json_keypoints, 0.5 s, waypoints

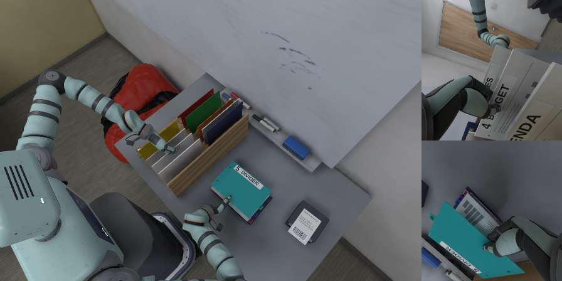R 482 -190 833, 100 4 -7, -7 3 -100, 0, tips 14 36 104, 18 44 105, 5 45 105. L 438 84 950, 40 -31 -86, 0 94 -34, 0, tips 13 -33 104, 20 -44 105, 4 -46 105. Base. Camera 308 -381 1872, 26 37 -89, 73 -68 -8
{"right": {"points": [362.1, -194.6, 841.1, 482.4, -190.4, 842.7, 481.0, -189.8, 822.8], "thumb": [13.8, 35.7, 104.1], "index": [18.2, 43.6, 105.2], "middle": [5.0, 45.1, 104.7]}, "left": {"points": [389.5, 121.8, 1053.4, 437.9, 93.5, 946.8, 437.8, 74.7, 953.6], "thumb": [12.6, -32.9, 104.1], "index": [19.6, -43.6, 105.0], "middle": [3.6, -46.4, 105.2]}, "base": [0.0, 0.0, 0.000]}

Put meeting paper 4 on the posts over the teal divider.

{"right": {"points": [361.2, -193.9, 839.7, 481.5, -189.7, 842.0, 480.3, -189.4, 822.0], "thumb": [20.1, 64.9, 87.9], "index": [15.9, 23.8, 94.4], "middle": [4.4, 36.0, 99.7]}, "left": {"points": [389.1, 94.7, 1110.8, 437.1, 91.1, 1000.4, 436.9, 71.2, 1002.8], "thumb": [15.7, -49.9, 97.1], "index": [17.1, -32.9, 100.1], "middle": [3.9, -39.6, 102.1]}}
